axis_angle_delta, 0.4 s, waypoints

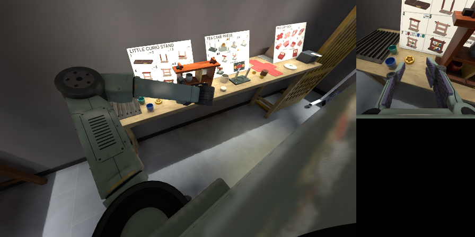R 670 -301 925, 86 6 -51, 8 -100 2, 50. Base. Camera 221 -43 1328, 54 -36 -76, -55 -83 0

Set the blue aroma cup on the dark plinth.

position: 1.1 8.5 -5.9; rotation: 0.09 -0.12 0.99 15.4
base: 0.0 0.0 0.0
